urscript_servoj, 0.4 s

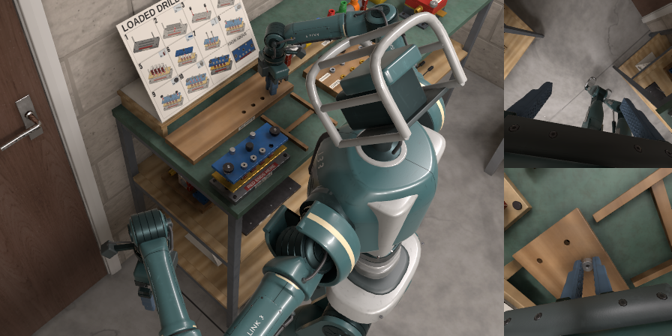R joints 91 57 -111 83 -87 70 -35, 496 -379 35, 0 0 -100, -87 49 0, 17. L joints 133 94 -122 129 -86 100 -121, 303 382 186, 0 0 -100, 39 -92 0, 110. Torso joints 437. Base. Camera -129 747 1286, 31 -52 -79, -83 -56 4
servoj([1.5842, 1.0012, -1.9420, 1.4500, -1.5179, 1.2177, -0.6184]) # right
rq_move(217) # right
servoj([2.3242, 1.6488, -2.1345, 2.2545, -1.4950, 1.7500, -2.1102]) # left
rq_move(0) # left
set_torso([0.437])
set_base([0.000, 0.000, 0.0000])

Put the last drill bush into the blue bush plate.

servoj([1.6218, 1.0179, -1.9272, 1.4746, -1.5119, 1.2652, -0.6136]) # right
rq_move(234) # right
set_base([0.000, 0.000, -0.0004])
